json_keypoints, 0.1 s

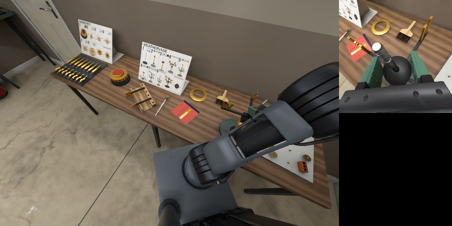R 252 -351 271, 85 1 -53, 2 -100 0, 54. Base. Camera 8 152 786, 52 -12 -84, -22 -98 0
{"arm": {"points": [149.7, -352.4, 334.2, 251.1, -313.7, 270.9, 252.3, -388.1, 271.1]}, "base": [0.0, 0.0, 0.000]}

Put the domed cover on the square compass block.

{"arm": {"points": [148.7, -352.8, 302.7, 250.0, -319.2, 239.0, 250.9, -384.0, 239.3]}, "base": [-0.2, 0.0, 0.000]}
